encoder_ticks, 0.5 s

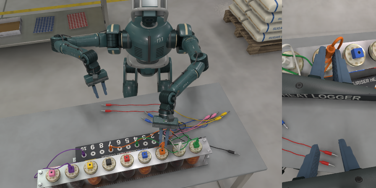R joints 120 67 -97 115 101 -82 21, 446 -258 1044, 35 19 -92, 48 -88 0, 36. L joints 106 7 -105 50 82 -55 42, 735 49 1035, 70 -9 -71, -13 -99 0, 14. Torso joints 319. Base. Camera 1309 -47 2050, -65 0 -76, 0 100 -1
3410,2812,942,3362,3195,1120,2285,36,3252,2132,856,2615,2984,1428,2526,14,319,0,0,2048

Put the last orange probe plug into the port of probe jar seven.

3411,2812,942,3362,3195,1121,2285,36,3242,2124,858,2596,2981,1434,2517,0,319,0,0,2048
